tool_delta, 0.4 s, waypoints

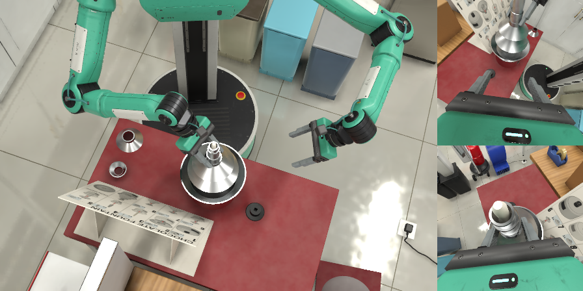R 9 1413 576, 55 75 -37, -55 0 -83, 50. L 248 1385 590, -72 70 -3, -3 0 100, 85. Camera 1683, 2 92 40, 100 -2 0

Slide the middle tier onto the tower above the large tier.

R500500500500500500523 L500500500
